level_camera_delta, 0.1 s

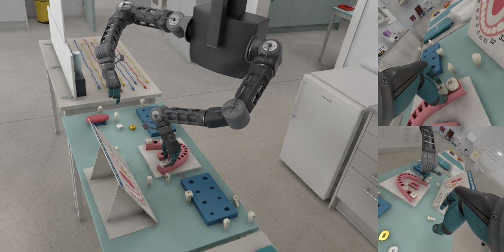R -273 842 1457, 0 100 0, 43 -1 -90, 29, tips 15 17 124, 15 77 125, 6 44 74, -10 40 66. L 4 1025 1243, 0 100 0, -64 -1 76, 14, tips 15 -26 124, 15 -66 125, 7 -45 63, -10 -43 56. Base. Camera 1082, 5 55 83, 100 -9 0

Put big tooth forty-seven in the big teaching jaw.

R500500500500500500499t500500500i500500500m500500500r500500499 L500500500500500500486t501498500i501501500m500501501r500501500
